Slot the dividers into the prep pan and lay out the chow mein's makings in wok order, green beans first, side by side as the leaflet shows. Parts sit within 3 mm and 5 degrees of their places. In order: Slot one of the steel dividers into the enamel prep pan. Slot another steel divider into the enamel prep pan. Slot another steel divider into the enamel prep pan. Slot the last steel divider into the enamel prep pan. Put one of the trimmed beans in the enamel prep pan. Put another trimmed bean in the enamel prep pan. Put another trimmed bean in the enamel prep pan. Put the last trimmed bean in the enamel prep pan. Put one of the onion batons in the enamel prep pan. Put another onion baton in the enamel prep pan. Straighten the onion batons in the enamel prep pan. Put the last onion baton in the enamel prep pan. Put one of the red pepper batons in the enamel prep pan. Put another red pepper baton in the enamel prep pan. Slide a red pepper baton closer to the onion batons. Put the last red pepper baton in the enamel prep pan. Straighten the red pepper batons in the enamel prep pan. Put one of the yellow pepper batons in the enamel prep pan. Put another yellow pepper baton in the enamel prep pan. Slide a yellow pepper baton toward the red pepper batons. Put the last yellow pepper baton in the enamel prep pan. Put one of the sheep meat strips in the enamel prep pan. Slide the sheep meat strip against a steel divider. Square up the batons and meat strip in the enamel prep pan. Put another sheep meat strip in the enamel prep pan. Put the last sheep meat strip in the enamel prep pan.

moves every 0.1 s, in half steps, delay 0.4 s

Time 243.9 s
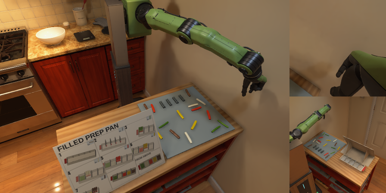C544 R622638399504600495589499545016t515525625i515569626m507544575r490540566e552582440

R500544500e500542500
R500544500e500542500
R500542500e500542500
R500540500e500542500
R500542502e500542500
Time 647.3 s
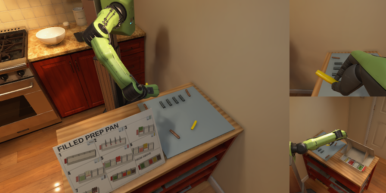C544 R504657424489580559598498521000t516536624i516557626m506545565r490542558e448577429

hold
R493504491498498498500
R484510482495498493500
R471516471491498489500
R458520461487496487500
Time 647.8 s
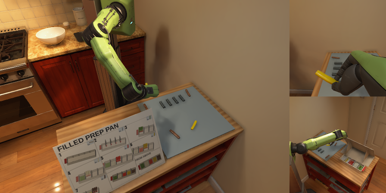C544 R505657425488580559598498522000t516536624i516557626m506545565r490542558e448577429

R445528450481494486500
R438532443476492483500
R434534442474492483500
R434534444472492485500
R433532448469492488500
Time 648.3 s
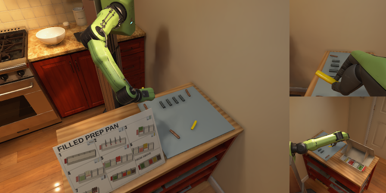C544 R498661417494585552596491525000t516536624i516557626m506545565r490542558e444581429

R433532450469492490500
R433530452469492492500
R435530454468492494500
R440528459468492494500
R444526464470492497500
